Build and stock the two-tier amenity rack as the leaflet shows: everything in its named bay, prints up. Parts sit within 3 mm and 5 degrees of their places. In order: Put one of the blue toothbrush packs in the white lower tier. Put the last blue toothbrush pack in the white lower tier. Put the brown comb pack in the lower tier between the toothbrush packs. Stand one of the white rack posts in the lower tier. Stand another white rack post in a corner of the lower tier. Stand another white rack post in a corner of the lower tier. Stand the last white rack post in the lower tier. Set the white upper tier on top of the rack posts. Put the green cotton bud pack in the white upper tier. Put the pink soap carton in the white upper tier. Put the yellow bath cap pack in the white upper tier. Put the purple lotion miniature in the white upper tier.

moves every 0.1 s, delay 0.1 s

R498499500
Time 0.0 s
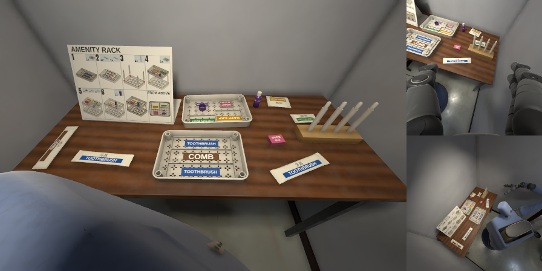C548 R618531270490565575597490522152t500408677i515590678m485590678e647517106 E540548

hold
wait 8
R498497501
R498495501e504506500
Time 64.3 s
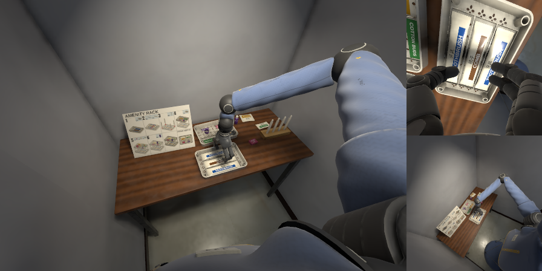C547 R528694394500600500552501414077t500451671i515550673m485550673e619551375 E485547

Rt500470504
Rt500481498i500514500
Rt500491498i500509498m500509498
Ri500506499
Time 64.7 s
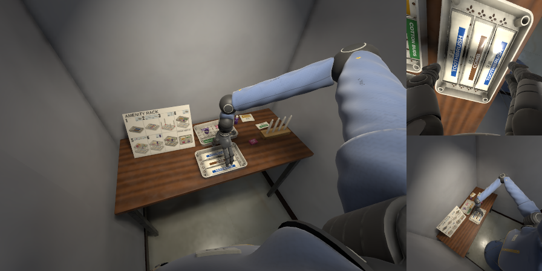C547 R528694394500600500552501414151t500411678i515585679m485585679e619551375 E485547

hold
B503498496
B511494487
R500499500500500500500 B522488476
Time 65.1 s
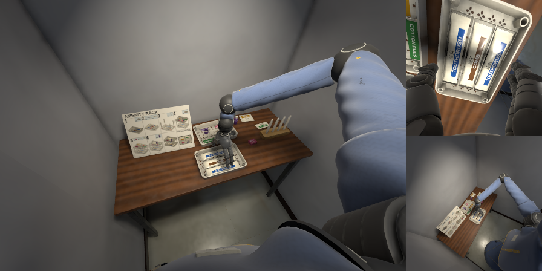C547 R528694394500600501552501414152t500408677i515591678m485590678e618551376 E485547

B531482467
B538477459
B542475454
B542474453
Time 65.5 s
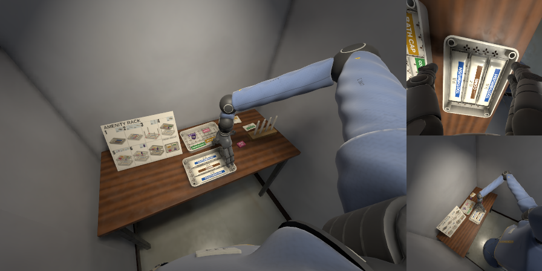C547 R529694395500600500552500414152t500408676i515590678m485590678e616551375 E485547

B540476455
B534479462
B527484469
B517490481
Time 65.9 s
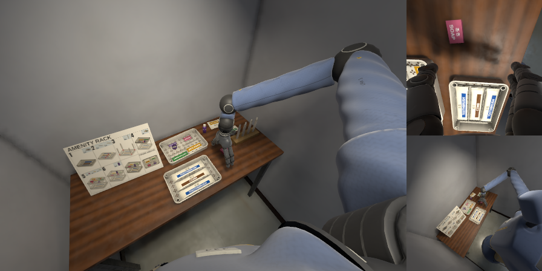C547 R528694393499600500552501414152t500408676i515590678m485590678e616551374 E485547

hold
hold
hold
hold
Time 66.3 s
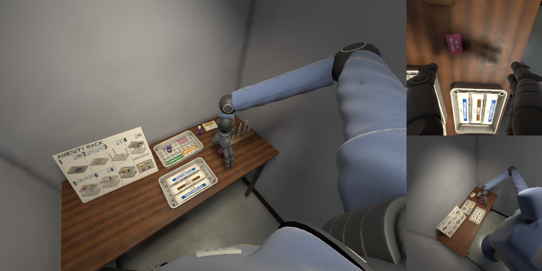C547 R528694393500600500552501414152t500408676i515590678m485590678e618551375 E485547

hold
hold
hold
hold
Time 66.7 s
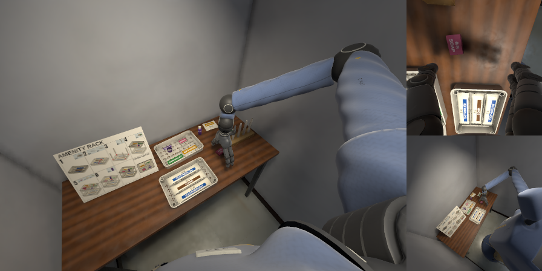C547 R528694394500600500552500414152t500408676i515590678m485590678e619551375 E485547

R500497499t500501500i500499500m500499500
R507493506503500500500t500510500i500491500m500490500
R516489515506500500500t500512500i500488500m500487500
R525482524511500500500t500511500i500489500m500488500
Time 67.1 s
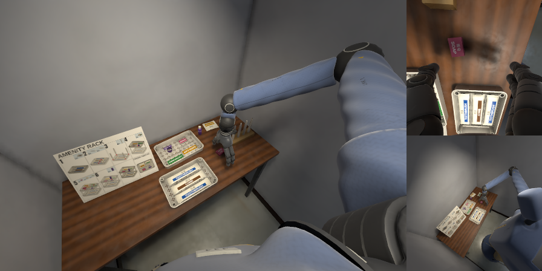C547 R530693396500600503552503414148t500414677i515585679m485584678e620550375 E485547

R531477531516500501500t500509499i500490499m500489499
R533474532518500500500t500507500i500490500m500488500e539490474
R533473532517501500500t500506500i500490500m500488500e535490475
R532472534513501499500t500506500i500489500m500487500
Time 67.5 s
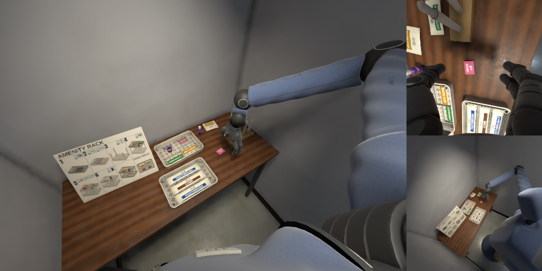C547 R543684410499597524552521417122t500426677i515571678m485569678e633547366 E485547

R532473534508500498500t500507500i500489500m500488500
R533472535505500498500t500507500i500489500m500488500
R534473535503501498500t500508500i500489500m500488500e517492485
R534474536500501498500t500509500i500489500m500488500e511488489
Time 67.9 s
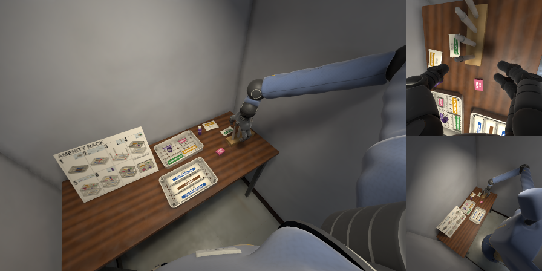C547 R557673425500594534552529420101t500433677i515559678m485555678e644543358 E485547

R533475537499501498500t500509500i500489500m500488500
R534479537498501497500t500509500i500488500m500488500
R536482537498501497500t500509500i500488500m500488500
R534487536499500498500t500509500i500488500m500488500
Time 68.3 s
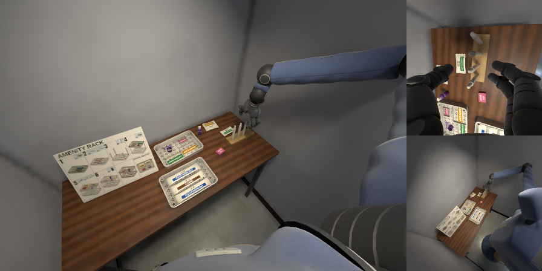C547 R571664441503595532552526418077t500444677i515545678m485541678e648538354 E485547

R532493534t500511500i500488500m500488500e503512499
R524497524501500499500t500512500i500487500m500489500e503513499
R516500515t500512500i500488500m500495500
R506499507t500512500i500494500m500496500
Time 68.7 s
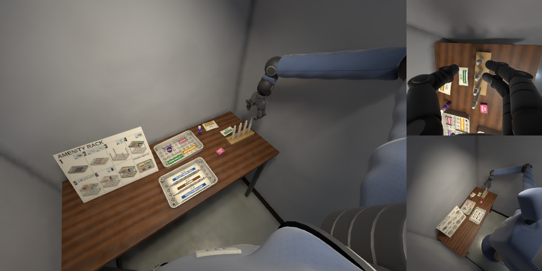C547 R583662454504595531552524418050t500457677i515531679m485528678e649540353 E485547

Rt500512500i500495500
Rt500512500m500498500
R499498498t500502499i500496499m500496499
Rt500503500i500499500m500499500
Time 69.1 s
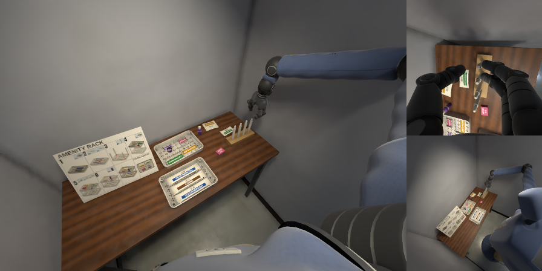C547 R584662455505595531552525418032t500471677i515525678m485525678e649541353 E485547

Rt500503499i500498499m500499500
Rt500507499i500497499m500497500
Rt500501500i500500499m500500501
Rt500501500i500501500m500501500
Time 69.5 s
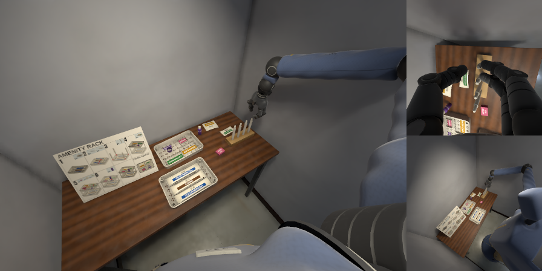C547 R584662455505595532552525418026t500475676i515522677m485523678e649541353 E485547

Rt500499501i500502501
R499499499
R499503501494500501500
R499509503486500502500
R498516505479500503500
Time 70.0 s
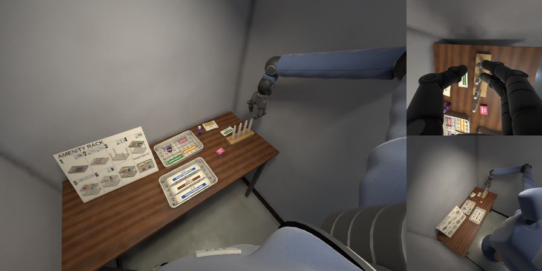C547 R584664456504596526552520417028t500474677i515524678m485524678e648541355 E485547

R498522505477500503500
R497526503484500502500
R498528499t500505500i500496500m500496500
R501525496t500503499i500498499m500499500
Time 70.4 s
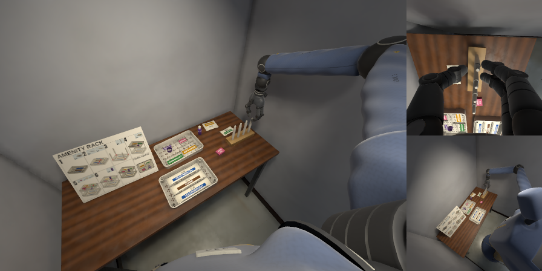C547 R584672457500600501551501414028t500474677i515524678m485524678e633544366 E485547

R501521497t500505498i500496499m500497499
R500516498t500505500i500495500m500495500
R498512499m500496500
R498506500
